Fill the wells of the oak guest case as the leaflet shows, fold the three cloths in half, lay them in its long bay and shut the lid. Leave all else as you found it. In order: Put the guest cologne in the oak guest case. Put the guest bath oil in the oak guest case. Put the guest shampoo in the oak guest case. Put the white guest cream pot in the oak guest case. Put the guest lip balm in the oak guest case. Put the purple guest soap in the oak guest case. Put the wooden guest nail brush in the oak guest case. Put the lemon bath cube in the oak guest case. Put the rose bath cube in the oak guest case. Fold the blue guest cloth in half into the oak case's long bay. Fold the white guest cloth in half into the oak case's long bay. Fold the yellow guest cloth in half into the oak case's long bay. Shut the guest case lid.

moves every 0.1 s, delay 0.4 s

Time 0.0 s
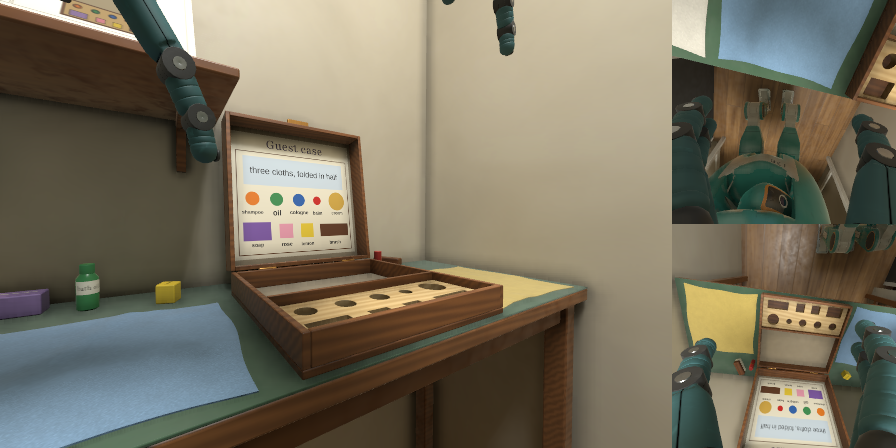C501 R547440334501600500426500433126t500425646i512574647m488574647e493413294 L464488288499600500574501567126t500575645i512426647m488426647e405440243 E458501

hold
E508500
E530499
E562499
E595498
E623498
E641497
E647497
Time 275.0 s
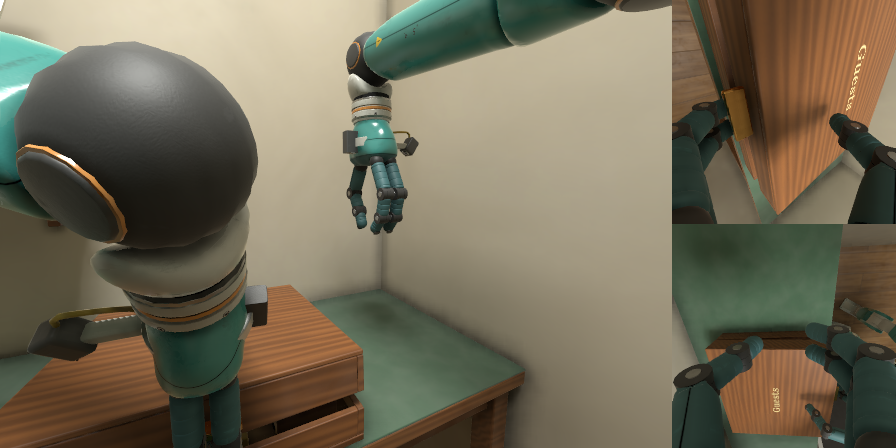C506 R516513356500600500543499410040t500471646i512528647m488528647e548462290 L474545309482581556475441577088t500553645i512448647m488447646e413480286 E500507

L501505500i500502501
L500504499
L500503499
L500503500
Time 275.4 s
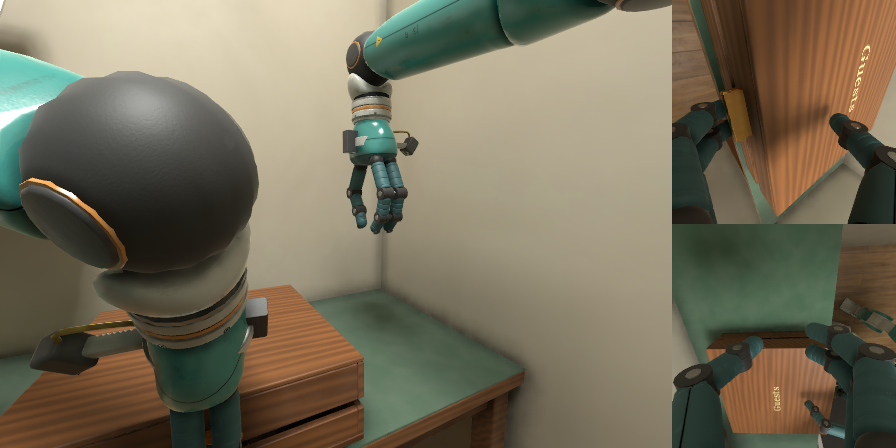C506 R516513356500600500543499410040t500471646i512528647m488528647e548462290 L474547309482581556475441577088t500553645i512448646m488447646e413480286 E500507

L500503500
L500503500
L500503500
L500503500
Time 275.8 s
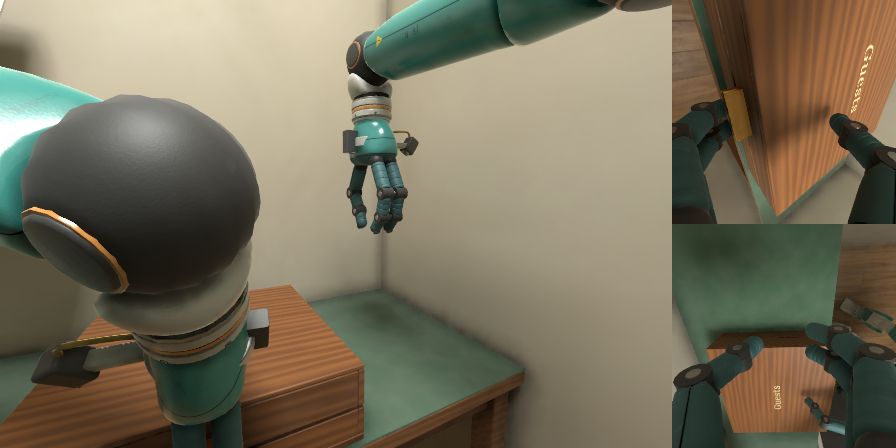C506 R516513356500600500543499410040t500471646i512528647m488528647e548462290 L475549309482581556475441577088t500553645i512448647m488447646e413482286 E500507

L500502500i500499500
L500502500
L500502500
L500502499
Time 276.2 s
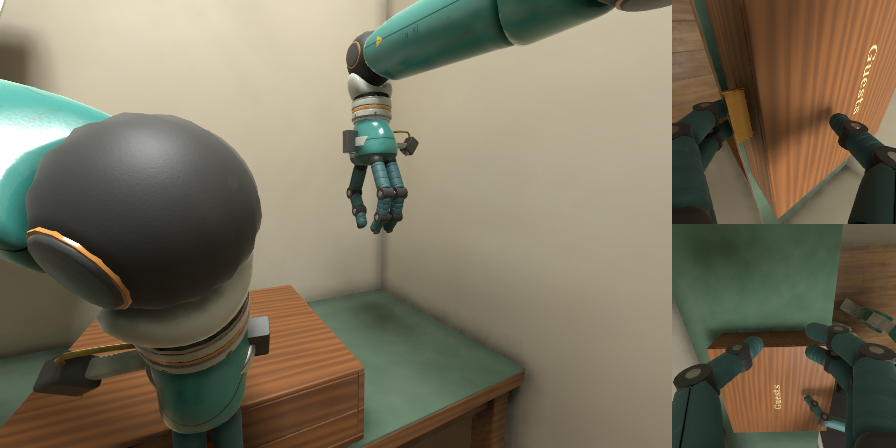C506 R516513356500600500543499410040t500471646i512528647m488528647e548462290 L475551309482581556475441577087t500553645i512450647m488447646e414483286 E500507

L500502499
L500502500
L500502500
hold
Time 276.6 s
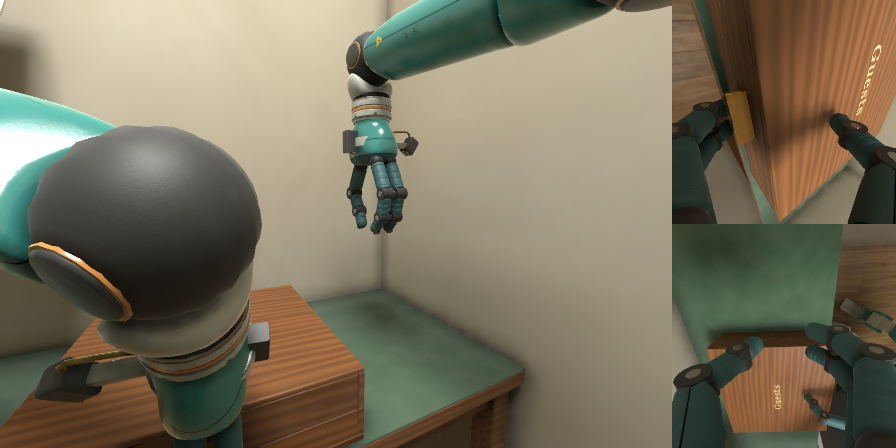C506 R516513356500600500543499410040t500471646i512528647m488528647e548462290 L475552309482581556475441577087t500553645i512449647m488447646e414483286 E500507

L500502500
L500502500
L500502500
L500502500
